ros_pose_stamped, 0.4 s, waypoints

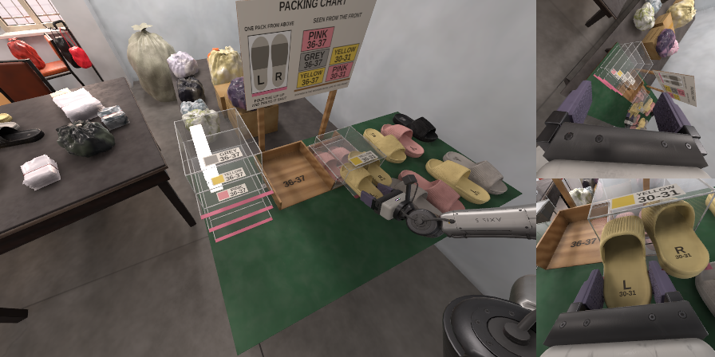R 303 -558 109, 91 -17 -37, -18 -98 0, 66. L 505 168 654, 55 -33 -76, 30 -77 56, 94. Base. Head -36 52. Camera 221 -44 660, 50 -36 -79, -59 -81 0
right_pose: {position: {x: 0.3025, y: -0.5583, z: 0.1086}, orientation: {x: 0.824, y: -0.077, z: 0.558, w: 0.052}}
right_gripper: {position: 0.0658}
left_pose: {position: {x: 0.5047, y: 0.1682, z: 0.6542}, orientation: {x: 0.910, y: 0.233, z: 0.242, w: 0.245}}
left_gripper: {position: 0.0940}
base: {forward: 0.0000, left: 0.0000, turn_left: 0.000}
head: {pan: -0.628, tilt: 0.906}

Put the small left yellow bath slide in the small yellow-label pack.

right_pose: {position: {x: 0.3536, y: -0.5687, z: 0.1063}, orientation: {x: 0.825, y: -0.081, z: 0.556, w: 0.053}}
right_gripper: {position: 0.0558}
left_pose: {position: {x: 0.5043, y: 0.1684, z: 0.6541}, orientation: {x: 0.910, y: 0.231, z: 0.242, w: 0.245}}
base: {forward: -0.0001, left: -0.0003, turn_left: 0.000}
head: {pan: -0.628, tilt: 0.909}
